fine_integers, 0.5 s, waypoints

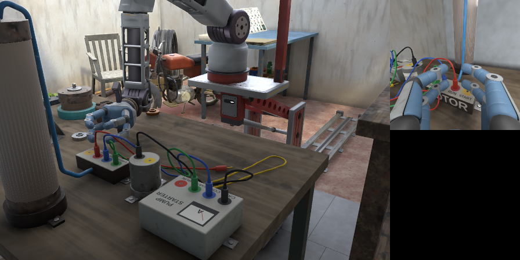R 949 62 88, 90 44 -3, 44 -90 -1, 24, tips 19 -20 146, 18 20 146, -18 20 146, -18 -20 146. Camera 1405 703 395, -73 -57 -38, -61 80 -1
94905,6151,8753,-19967,-4491,-19368,2435,1862,-2044,14615,1842,1991,14622,-1842,2044,14638,-1842,-1996,14635

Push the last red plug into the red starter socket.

92852,5652,16910,-21894,-3050,-15760,2420,1886,-2129,14607,1842,1979,14627,-1842,2019,14629,-1842,-1984,14640
